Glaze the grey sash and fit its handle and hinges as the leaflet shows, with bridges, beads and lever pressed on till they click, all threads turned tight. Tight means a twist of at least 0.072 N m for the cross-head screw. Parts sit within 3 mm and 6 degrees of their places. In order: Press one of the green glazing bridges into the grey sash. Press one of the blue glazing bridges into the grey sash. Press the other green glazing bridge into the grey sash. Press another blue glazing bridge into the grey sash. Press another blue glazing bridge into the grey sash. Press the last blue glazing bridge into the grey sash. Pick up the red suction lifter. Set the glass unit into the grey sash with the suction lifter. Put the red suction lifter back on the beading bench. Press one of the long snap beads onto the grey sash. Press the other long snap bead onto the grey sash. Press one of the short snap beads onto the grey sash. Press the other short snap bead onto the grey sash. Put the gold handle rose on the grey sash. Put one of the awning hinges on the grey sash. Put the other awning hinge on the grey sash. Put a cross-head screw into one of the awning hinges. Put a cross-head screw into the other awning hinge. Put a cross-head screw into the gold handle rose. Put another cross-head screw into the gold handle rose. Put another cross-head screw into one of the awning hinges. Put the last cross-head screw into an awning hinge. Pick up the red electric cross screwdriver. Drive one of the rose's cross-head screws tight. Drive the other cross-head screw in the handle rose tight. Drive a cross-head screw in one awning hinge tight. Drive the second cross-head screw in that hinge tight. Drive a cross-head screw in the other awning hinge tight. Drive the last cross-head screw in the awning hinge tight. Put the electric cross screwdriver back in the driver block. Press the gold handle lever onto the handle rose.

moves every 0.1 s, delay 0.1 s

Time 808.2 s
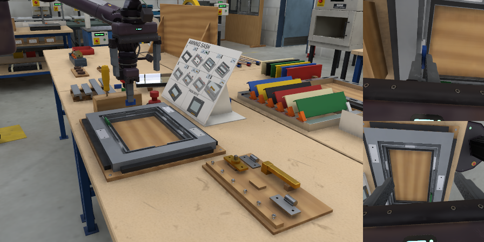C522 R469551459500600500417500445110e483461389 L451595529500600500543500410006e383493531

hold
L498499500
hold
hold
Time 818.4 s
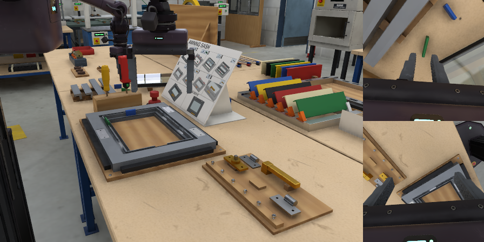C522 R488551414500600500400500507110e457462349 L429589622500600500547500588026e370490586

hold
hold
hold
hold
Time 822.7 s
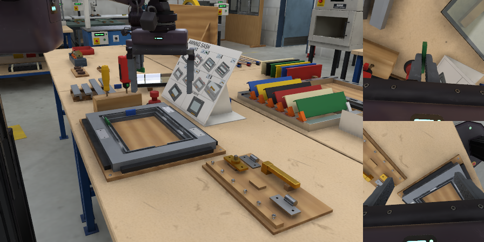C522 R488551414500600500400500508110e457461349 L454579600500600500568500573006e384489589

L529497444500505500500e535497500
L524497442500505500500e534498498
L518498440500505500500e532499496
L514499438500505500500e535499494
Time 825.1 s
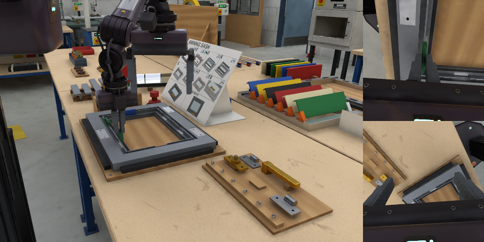C522 R488551413500600500400500508110e457461350 L453598462500600500590500543006e465495526

hold
hold
hold
hold
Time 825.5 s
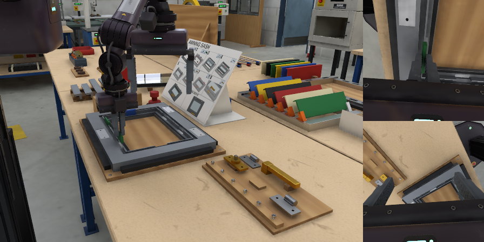C522 R488551413500600500400500508110e457462349 L453599462500600500590500543006e465495526

L499499502
L499499503
hold
L499500501
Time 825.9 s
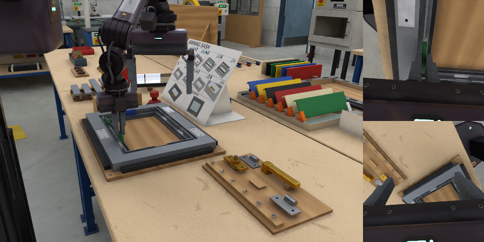C522 R488551413500600500400500508110e457462349 L453598463500600500590500543006e465495527

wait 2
L499502501503500501500
L500505501506499502500
L500505500505499502500
L499504500
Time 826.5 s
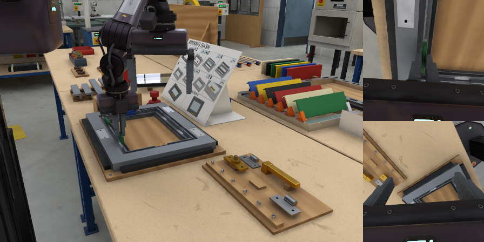C522 R488551413500600500400500508110e457462349 L453600463498600505590500543006e465496524

L499502500
L500501499
L500502500497500499500
L499503500494500497500
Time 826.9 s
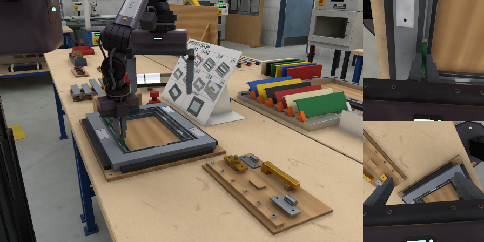C522 R488551413500600500400500508110e457461349 L453601463497600507590500543006e465497522

L498505501495500497500
L498507501497500499500
L499507501
L499505501
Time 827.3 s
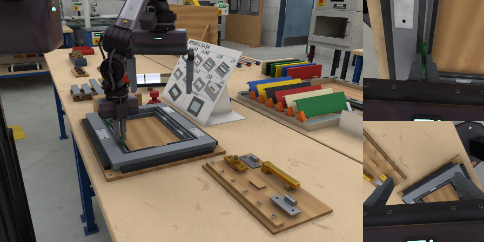C522 R488551413500600500400500508110e457462349 L453604463500600500590500543006e465499526

L499505501
L499507501
L499509501
L499511501
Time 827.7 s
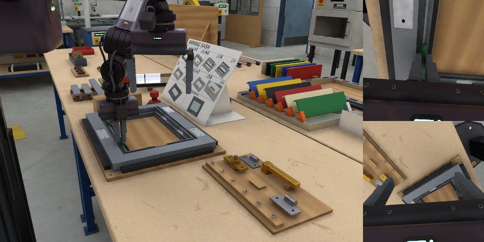C522 R488550413500600500400500508110e457461349 L453604463500600500590500543006e465499526

hold
L499510501
L499507501e500501499
L499504501
L499501501
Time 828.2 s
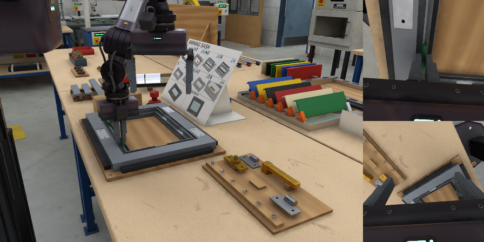C522 R488551413500600500400500508110e457461349 L453604463500600500590500543006e465499526

L499499501
hold
L499498501500500499500
hold
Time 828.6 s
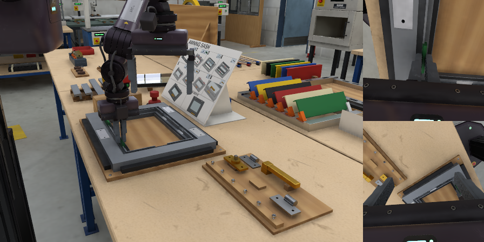C522 R488551413500600500400500508110e457461349 L453604463500600500590500543006e465499526

hold
L499499501
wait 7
L499499501500500500520
hold
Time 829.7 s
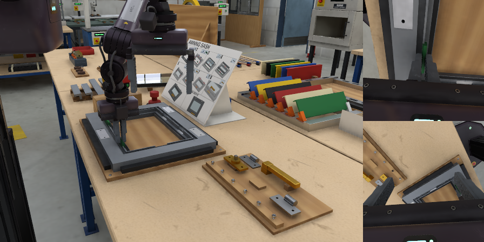C522 R488551413500600500400500508110e457461349 L453604463500600500590500543006e465499526

hold
hold
hold
hold
L499497500
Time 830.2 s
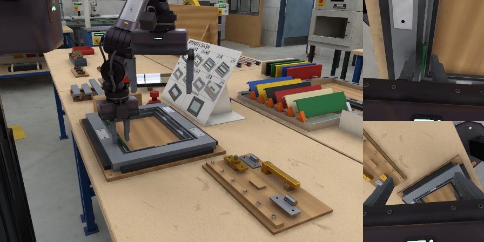C522 R488551413500600500400500508110e457461349 L453604463500600500590500543026e465498526

L498486501
L499477506500499500500
L503479523500496500500
L507485540500492499500
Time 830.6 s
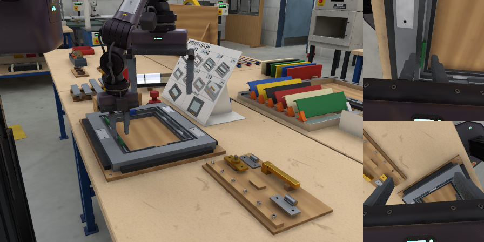C522 R488551413500600500400500508110e457461349 L454598465500600500590500545026e465495528

L508488549500491500500e486483549
L509488551500491500500e481482548
L509488551500491500500e475483548
L508489551500491500500
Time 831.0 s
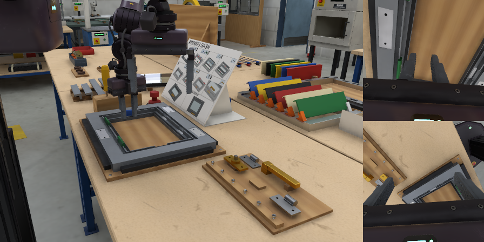C522 R488550413500600500400500508110e457461349 L458592486501600500582499557026e458488548

L508490552500492500500
L508491552500492500500
L508492552501492500500
L508492552501492500500e462491530
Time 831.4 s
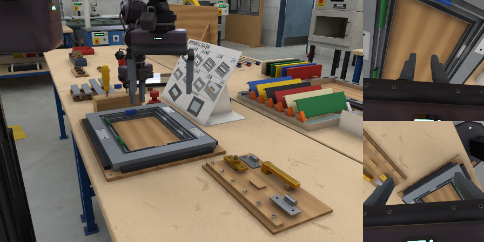C522 R488551413500600500400500508110e457461349 L462588509501600499574500567026e442483569

L508493552500494500500e460497527
L508493552500495500500e458505525
L507493553501496500500
L507493552501496500500
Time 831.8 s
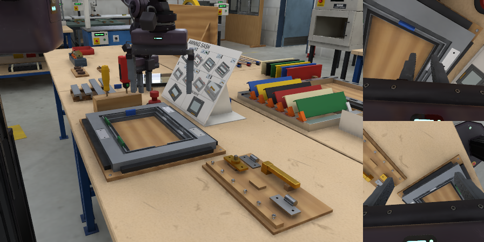C522 R488551413500600500400500508110e457461349 L465585533501600500568500573026e423482582

L508492551500496500500
L507493552500495500500
L505494552501495500500
L501496552501495500500e484499503
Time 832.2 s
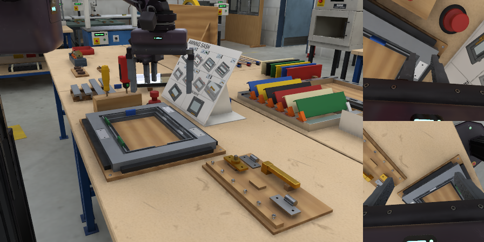C522 R488550413500600500400500508110e457462349 L469582557501600499563500578026e409483587

L497498552500494500500
L491500551501494500500
L484503550501495500500
L479505548501495500500
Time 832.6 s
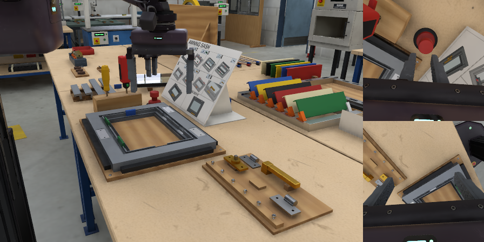C522 R488550413500600500400500508110e457462349 L467581580500600500556500583026e399484589

L475508545500494500500
L471509542500494500500
L468510540501495500500
L466511539501495500500
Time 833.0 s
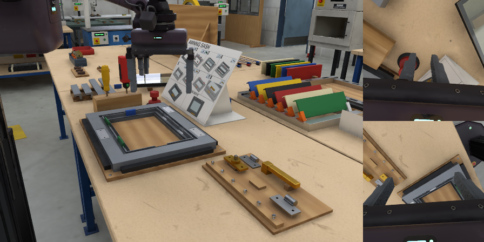C522 R488550414500600500400500508110e457462349 L455585600500600499549501587026e388488589

L465512538501493500500
L465511538501492500500
L466511537500494500500
L465511536500496500500
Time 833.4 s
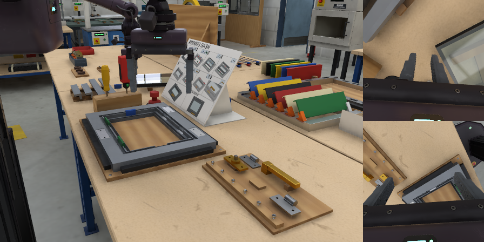C522 R488550414500600500400500508110e457462349 L439591618500600500540500592026e379491588

L464511537501497500500
L465511537501497500500
L467510535501497500500
L470510531501497500500
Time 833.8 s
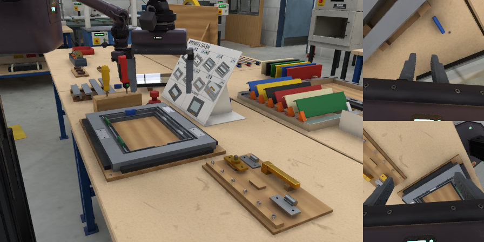C522 R488550414500600500400500508110e457462349 L424597635500600500535500594026e377492588

L478511523
L486514514500499500500
L493516505
L498516500
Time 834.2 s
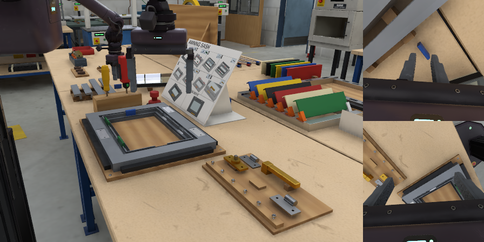C522 R488550414500600500400500508110e457462349 L415603644500600499533501595026e383492589

L499509499
hold
hold
hold
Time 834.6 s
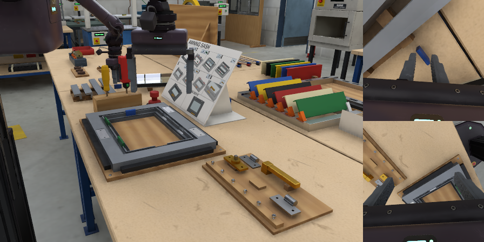C522 R488550414500600500400500508110e457462349 L415607644500600500533500595026e386493589

hold
hold
L500499497
L500498496
hold
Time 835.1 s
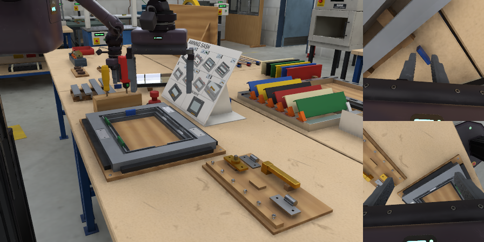C522 R488550414500600500400500508110e457462349 L415607643500600500533500595026e386493589

hold
hold
L500499499500493500500
L500499499500484500500
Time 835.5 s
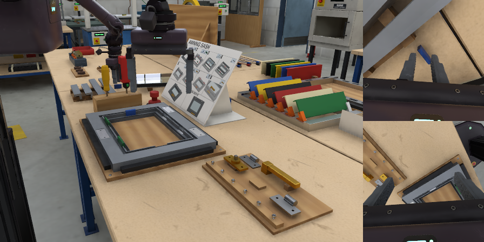C522 R488550414500600500400500508110e457462349 L415607643500600500531500595026e385492589

L500499499500477500500
L500498499501471500500
L501498499501469500500
L500499500500472499500
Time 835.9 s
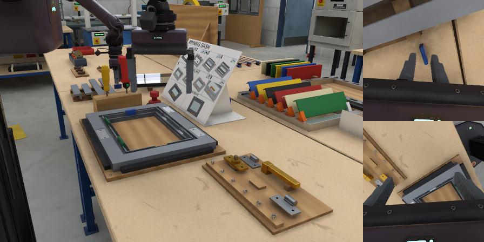C522 R488550414500600500400500508110e457462349 L416607643500600500493500600026e385493589

L500499500500479499500
L500499499500486500500
L500498499500493500500
L499498499500498500500
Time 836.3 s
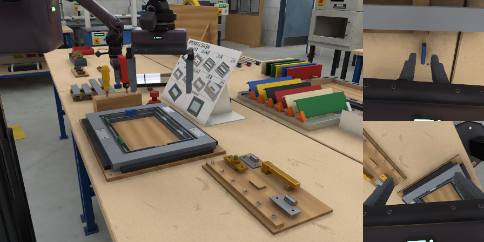C522 R488550414500600500400500508110e457462349 L416607644500600500465500594026e385493589

hold
L499499498
L499500498
L499504498
L498508498
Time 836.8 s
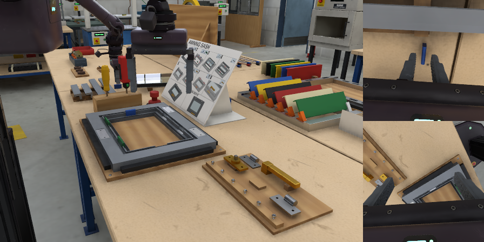C522 R488550414500600500400500508110e457462349 L416607644500600500464500593026e385493589

L498508499
L499506500500500500500
L500503499
hold
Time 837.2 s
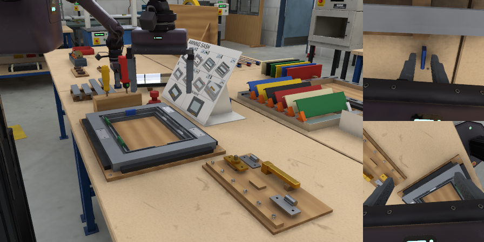C522 R488550414500600500400500508110e457462349 L416611644500600500464500593026e388494589

hold
hold
L499498499500500500474
hold
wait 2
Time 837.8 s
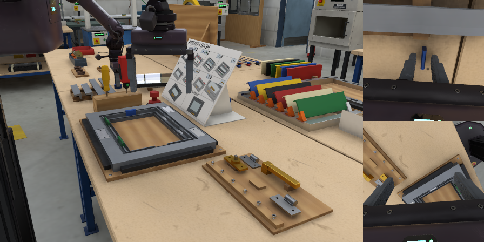C522 R488550414500600500400500508110e457462349 L416611644500600500464500593026e388494589

hold
L499499498
hold
hold
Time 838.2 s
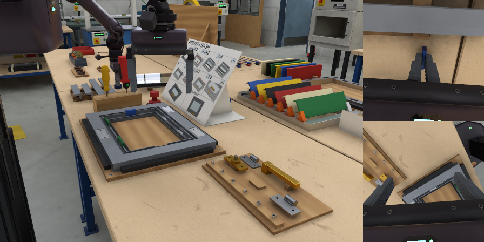C522 R488550414500600500400500508110e457462349 L416611643500600500464500593006e388494589

L499493499
L499483499
L502472497500502500500
L505463494500506500500
